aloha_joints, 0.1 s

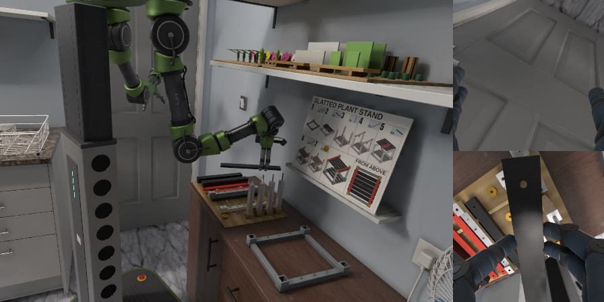R joints 27 5 111 39 -99 119, 482 -349 1033, 0 1 -100, -70 -71 -1, 25, tips 0 -20 145, 12 22 146, -12 22 147. L joints 41 36 76 -30 -114 -46, 531 686 1110, 33 34 -88, -94 6 -33, 126, tips 0 75 145, 12 -74 147, -12 -74 147. Torso joints 771. Base. Camera -440 -1066 1471, 66 68 -32, 73 -67 8
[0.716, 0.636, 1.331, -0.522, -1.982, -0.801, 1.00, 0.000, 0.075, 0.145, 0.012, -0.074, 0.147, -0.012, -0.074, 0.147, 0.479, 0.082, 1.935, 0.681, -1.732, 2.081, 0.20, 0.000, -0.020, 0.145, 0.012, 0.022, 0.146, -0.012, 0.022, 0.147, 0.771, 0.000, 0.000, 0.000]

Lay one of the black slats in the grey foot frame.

[0.716, 0.636, 1.331, -0.522, -1.982, -0.801, 1.00, 0.000, 0.075, 0.145, 0.012, -0.074, 0.147, -0.012, -0.074, 0.147, 0.628, 0.095, 1.957, 0.676, -1.762, 2.110, 0.08, 0.000, -0.007, 0.141, 0.012, 0.010, 0.142, -0.012, 0.010, 0.143, 0.771, 0.000, 0.000, 0.000]
